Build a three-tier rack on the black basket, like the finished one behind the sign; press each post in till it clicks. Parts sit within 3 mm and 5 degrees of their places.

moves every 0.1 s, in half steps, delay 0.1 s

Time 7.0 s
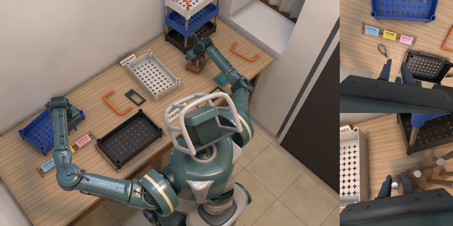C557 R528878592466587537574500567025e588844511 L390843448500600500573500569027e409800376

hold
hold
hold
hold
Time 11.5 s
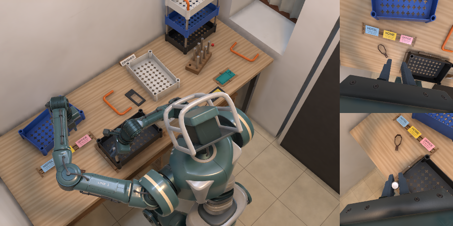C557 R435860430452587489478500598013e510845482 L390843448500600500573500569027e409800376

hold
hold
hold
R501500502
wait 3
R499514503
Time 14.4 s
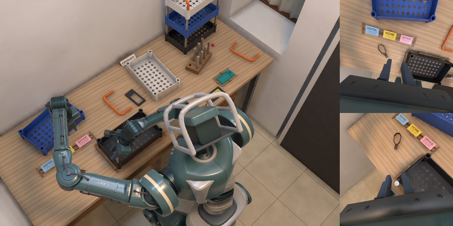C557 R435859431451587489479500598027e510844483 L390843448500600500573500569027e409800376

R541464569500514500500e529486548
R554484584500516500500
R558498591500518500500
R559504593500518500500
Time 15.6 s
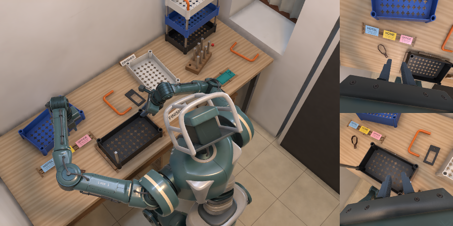C557 R471852487450586508516500599027e557844513 L390843448500600500573500569027e409800376

R559504593500516500500
R559504593500516500500
R559502593500518500500
R559502593500518500500
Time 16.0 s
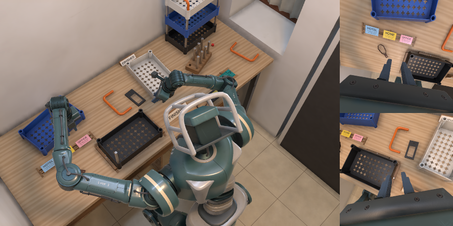C557 R484853507452587514529501596027e576842514 L390843448500600500573500569027e409800376

R559502593500518500500
R559504593500518500500
R559504593502518499500
R561502592502518499500
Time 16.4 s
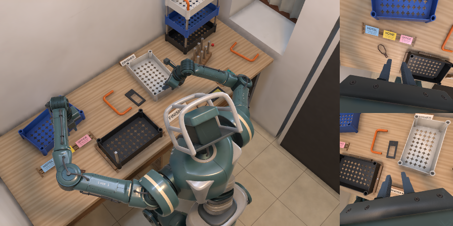C557 R498854527454586520541501591027e591838512 L390843448500600500573500569027e409800376

R560502590500518500500
R559504593500518500500
R559504593500518500500
R561502592500518500500
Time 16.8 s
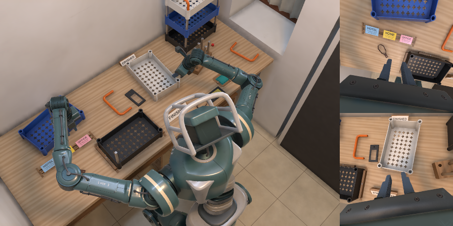C557 R511854548457586526553500585027e600835510 L390843448500600500573500569027e409800376

R561502592502516499497
R561502592502516499500
R561504592500518500497
R559504593500518500500
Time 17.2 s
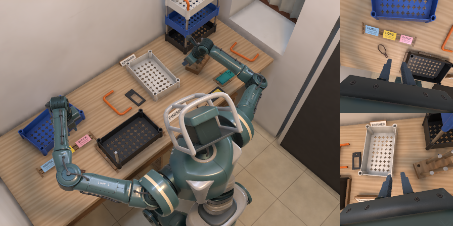C557 R523854565461587531562500579024e603833509 L390843448500600500573500569027e409800376

R556510588502518499500
R547524570502516499500
R533532550502512499500
R516528528
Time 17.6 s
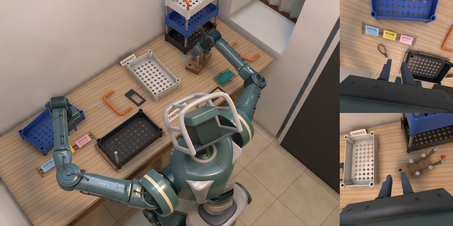C557 R535857583465587536572500570024e601833510 L390843448500600500573500569027e409800376

R504518509500502500500
R500508500500502500500
hold
hold
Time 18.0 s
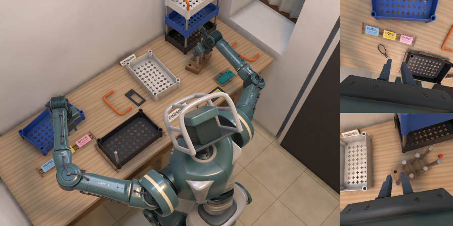C557 R537861587466587537574500568024e600834510 L390843448500600500573500569027e409800376

hold
hold
R499522498
R499544498
R500556500e508508494
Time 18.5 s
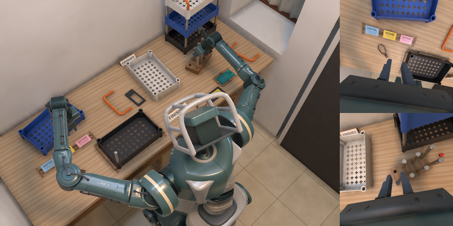C557 R537866587466587537574500567024e601835509 L390843448500600500573500569027e409800376

R500556500
R500550500
R499542498
R500524500
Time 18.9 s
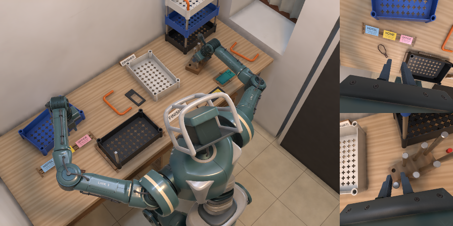C557 R537877587466587537574500567024e602838508 L390843448500600500573500569027e409800376

R500508500
hold
R500500500500500500476
hold
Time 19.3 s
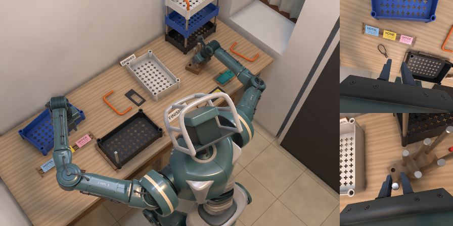C557 R537878587466587537574500567023e602838508 L390843448500600500573500569027e409800376

hold
hold
hold
hold
R500470500
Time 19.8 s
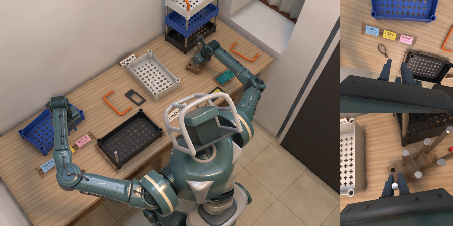C557 R537878587466587537574500567013e602838508 L390843448500600500573500569027e409800376

R498436497500498500500
R487414487500492500500
R472412473500486500500
R452432453500482500500
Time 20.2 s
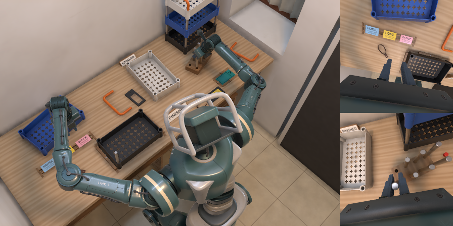C557 R534862584464587535570500571013e601834510 L390843448500600500573500569027e409800376

R433458436500482500500
R422482427500482500500
R422494422500482500500
R421498421498482501500
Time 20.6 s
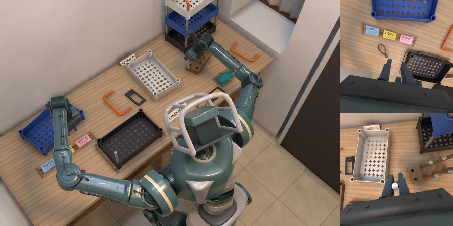C557 R518856568460586530560500580013e597835511 L390843448500600500573500569027e409800376

R421498421498482501500
R419498422500482500500
R420498423500482500500e456510510
R422498422500482500500
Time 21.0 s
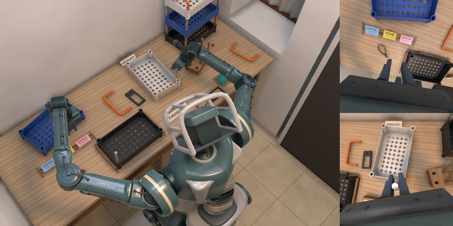C557 R501856551456587524548500588013e589838513 L390843448500600500573500569027e409800376

R422496422500482500500
R421498421500482500500
R421498421498482501500
R422496422498482501500
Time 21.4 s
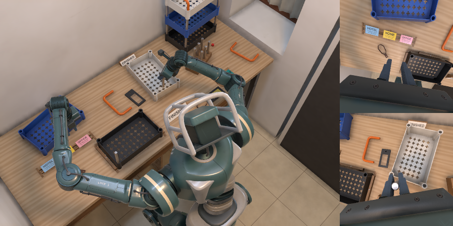C557 R483855534453587518536500593013e575841515 L390843448500600500573500569027e409800376

R422496422500482500500
R422498422501484502500
R423498421501482502500
R423496421500482500500
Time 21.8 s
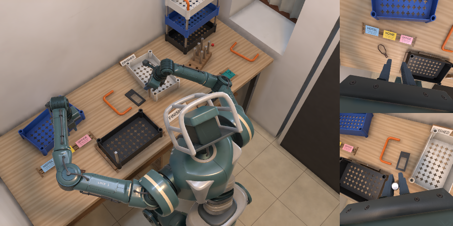C557 R468855519451586513525500597013e563843514 L390843448500600500573500569027e409800376

R421498421500482500500
R421498421500482500500
R423498421498482501500
R423496421498484501500
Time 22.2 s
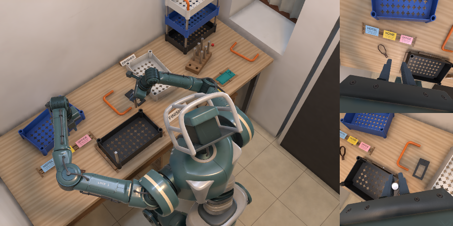C557 R449854500450587505510500600013e541842509 L390843448500600500573500569027e409800376

R422498422501484502500
R423496421501482502500
R423496421500482500500
R423496421500482500500
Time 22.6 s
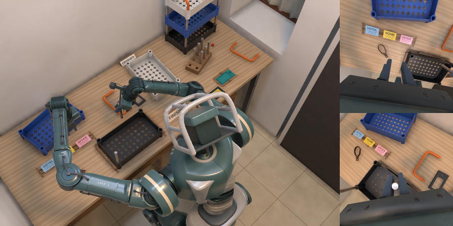C557 R432854483450587498497500600013e524840500 L390843448500600500573500569027e409800376

R423498421500482500500e432472452
R423500421501482502500
R426504425501484502500
R440518439498486501500
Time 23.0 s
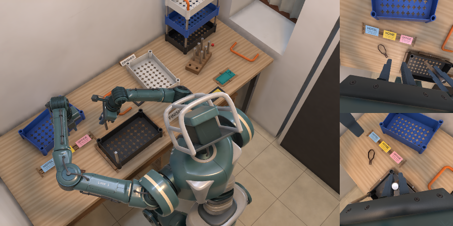C557 R415854465451587492484500599013e509834488 L390843448500600500573500569027e409800376

R457530457498488501500
R477528479
R493518493501498502500
hold
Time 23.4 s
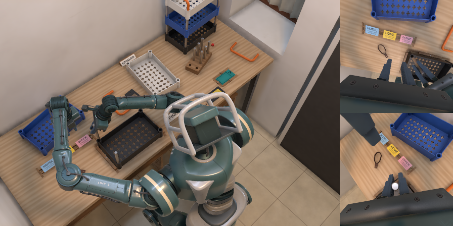C557 R409859459451586489478500598013e505835482 L390843448500600500573500569027e409800376

R501502502
hold
hold
R500486500
R500476500499500498500
